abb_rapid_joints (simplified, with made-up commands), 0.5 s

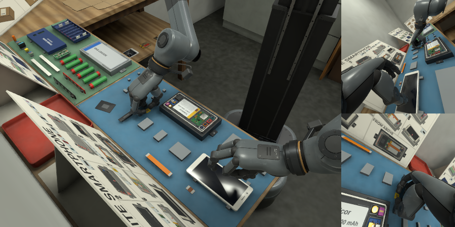R joints -1 49 -41 105 -3 -63 86, 482 -310 -1, 0 1 -100, 86 -51 0, 3, tips 17 32 107, 25 58 109, 6 44 75, -13 40 66. L joints 85 31 -123 61 -146 -32 -119, 595 -2 74, 10 -33 -94, -25 91 -34, 60, tips 17 -8 124, 27 -84 125, 6 -85 124, -13 -41 67. Torso joints 752. Camera 934 34 604, -58 -33 -74, -49 87 -1
T_ROB_R: MoveAbsJ [-0.9,49.1,-40.5,104.6,-2.5,-62.9,86.1], v10, fine, tool0;
T_ROB_R: g_MoveTo 2.9;
T_ROB_R: Set_thumb [17.3,31.6,107.4];
T_ROB_R: Set_index [24.9,58.0,108.9];
T_ROB_R: Set_middle [5.6,44.0,74.7];
T_ROB_R: Set_ring [-13.1,40.2,66.3];
T_ROB_L: MoveAbsJ [85.4,30.5,-122.5,61.0,-146.0,-32.0,-119.0], v10, fine, tool0;
T_ROB_L: g_MoveTo 60.2;
T_ROB_L: Set_thumb [16.7,-8.3,124.0];
T_ROB_L: Set_index [27.0,-84.5,124.7];
T_ROB_L: Set_middle [5.6,-85.4,124.3];
T_ROB_L: Set_ring [-13.1,-40.6,66.8];
Set_torso [752.4];

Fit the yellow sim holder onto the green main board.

T_ROB_R: MoveAbsJ [-1.7,51.9,-37.9,111.0,0.6,-66.7,83.8], v80, fine, tool0;
T_ROB_R: g_MoveTo 0.2;
T_ROB_R: Set_thumb [17.3,33.6,106.4];
T_ROB_R: Set_index [24.9,56.0,107.9];
T_ROB_R: Set_middle [5.6,44.0,70.4];
T_ROB_R: Set_ring [-13.1,40.2,63.3];
T_ROB_L: MoveAbsJ [85.4,30.6,-122.5,61.1,-146.0,-31.9,-119.1], v10, fine, tool0;
T_ROB_L: g_MoveTo 60.4;
T_ROB_L: Set_thumb [17.1,-7.7,124.0];
T_ROB_L: Set_index [27.1,-84.7,124.7];
T_ROB_L: Set_middle [5.6,-85.8,124.5];
T_ROB_L: Set_ring [-13.1,-40.7,66.8];
